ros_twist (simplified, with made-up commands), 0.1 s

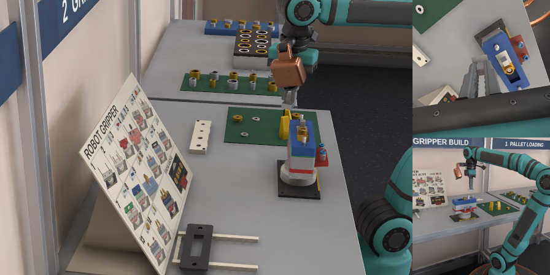R 375 34 196, 0 -1 -100, -88 48 -1, 11. Camera 729 1506 798, -9 -90 -43, -100 9 3

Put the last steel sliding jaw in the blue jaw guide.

twist: {linear: {x: -0.038, y: 0.194, z: -0.017}, angular: {x: -0.01, y: 0.00, z: 0.66}}
gripper: {position: 0.000}
